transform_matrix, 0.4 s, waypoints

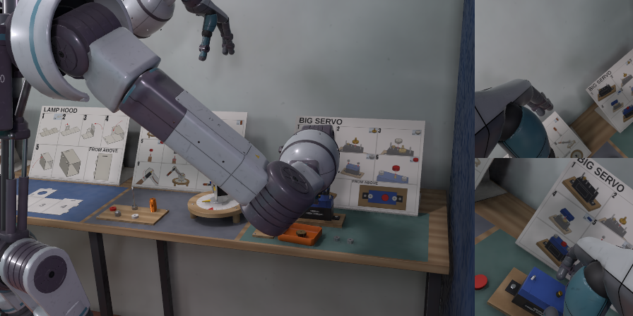R 682 -404 72, 0 0 -100, 98 22 0, 31, tips 24 22 136, 24 94 138, 8 54 94. L 637 -94 513, 0 0 -100, -100 0 0, 119, tips 21 14 152, 30 -130 154, 6 -130 154. Base. Camera -727 -1016 704, 80 51 -31, 52 -85 -5
right matrix: -0.220 0.976 -0.003 0.682 0.976 0.220 -0.001 -0.404 0.000 -0.003 -1.000 0.072; gripper: 0.031; thumb: 0.024 0.022 0.136; index: 0.024 0.094 0.138; middle: 0.008 0.054 0.094
left matrix: -0.001 -1.000 -0.001 0.637 -1.000 0.001 0.001 -0.094 -0.001 0.001 -1.000 0.513; gripper: 0.119; thumb: 0.021 0.014 0.152; index: 0.030 -0.130 0.154; middle: 0.006 -0.130 0.154
base: 0.000 0.000 0.000

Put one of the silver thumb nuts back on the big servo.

right matrix: -0.219 0.976 -0.004 0.681 0.976 0.219 0.000 -0.406 0.001 -0.004 -1.000 0.082; gripper: 0.030; thumb: 0.024 0.024 0.135; index: 0.024 0.092 0.136; middle: 0.009 0.054 0.093
left matrix: -0.001 -1.000 -0.001 0.636 -1.000 0.001 0.001 -0.094 -0.001 0.001 -1.000 0.513
